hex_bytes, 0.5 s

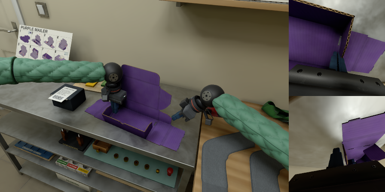R 164 528 592, -54 80 28, -47 -1 -88, 0. L -119 548 650, 0 100 1, -89 0 46, 2. Base. Camera 563, 3 57 82, 100 -5 0

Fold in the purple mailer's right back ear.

7A48E986194A7F199FFFF8038007FD800800800FFF8007FE800
